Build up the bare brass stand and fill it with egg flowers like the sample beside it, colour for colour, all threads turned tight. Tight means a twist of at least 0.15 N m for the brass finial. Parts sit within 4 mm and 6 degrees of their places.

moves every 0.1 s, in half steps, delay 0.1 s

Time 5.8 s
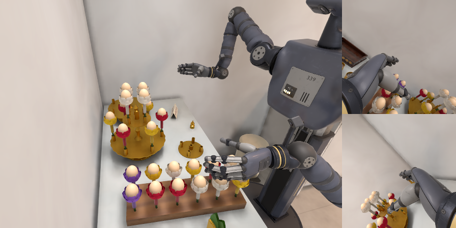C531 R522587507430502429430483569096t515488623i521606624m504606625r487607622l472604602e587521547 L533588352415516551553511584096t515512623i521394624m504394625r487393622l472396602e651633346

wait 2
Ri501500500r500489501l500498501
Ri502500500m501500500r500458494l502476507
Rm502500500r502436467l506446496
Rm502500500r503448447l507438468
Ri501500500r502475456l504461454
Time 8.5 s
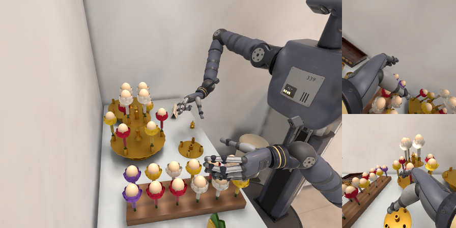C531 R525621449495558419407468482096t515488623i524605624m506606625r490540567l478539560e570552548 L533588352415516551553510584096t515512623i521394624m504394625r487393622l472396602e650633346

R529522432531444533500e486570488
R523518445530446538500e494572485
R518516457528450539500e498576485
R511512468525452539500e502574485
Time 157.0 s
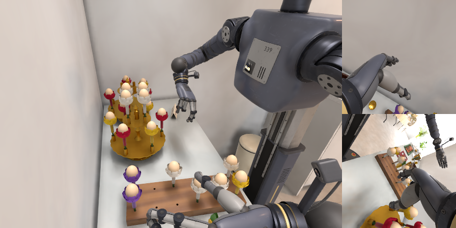C531 R516612430479595478555493417078t515500624i524593625m506593625r490540567l479539560e546569531 L505568302425516564566511574096t515512623i521394624m504394625r487393622l472396602e636560288

R551512402500478496500e466592406
R555512405500480496500e472582402
R557510408500480496500e479570401
R562508412500480496500e485560400
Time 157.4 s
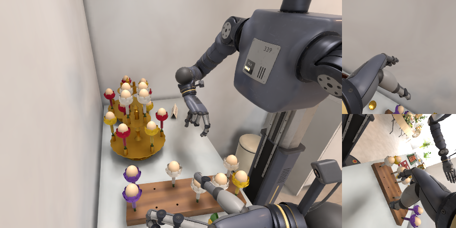C531 R526614411485596475566491426078t515500624i524593625m506593625r490540567l479539560e538589511 L505568302425516564566510574096t515512623i521394624m504394625r487393622l472396602e636560288

R567508414500482496500
R568508415500484496500
R572506418500484496500
R574504421501484497500
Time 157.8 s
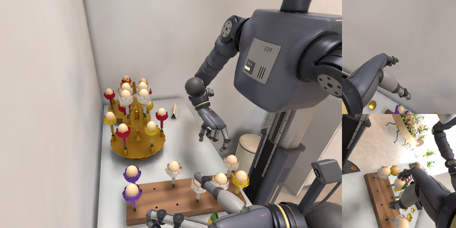C531 R540616392492596474576489435078t515500624i524593625m506593625r490540567l479539560e535600489 L505568302425516564566511574096t515512623i521394624m504394625r487393622l472396602e636560288

R575506423501482497500
R571510428500482496500e518520413
R564512439500484496500e523516426
R551516456501486497500
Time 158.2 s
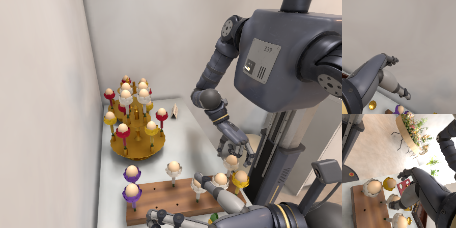C531 R556618375497597474583488446078t515500624i524593625m506593625r490540567l479539560e537606469 L505568302425516564566511574096t515512623i521394624m504394625r487393622l472396602e636560288

R534520471501488497500
R517516485501492497500
R504508495499496498500
R500502500
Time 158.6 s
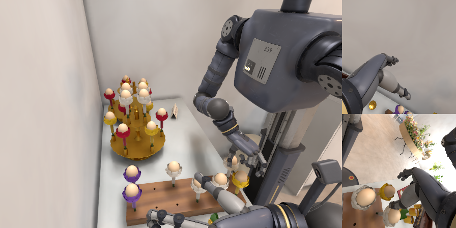C531 R564622368502597475588487453078t515500624i524593625m506593625r490540567l479539560e539607460 L505568302425516564566510574096t515512623i521394624m504394625r487393622l472396602e636560288

hold
Rt500502500i500497500m501498500
R499514503t500506500i500494500m501494500
R499536503i500494500
R499548503t500505500i500494500m500495500
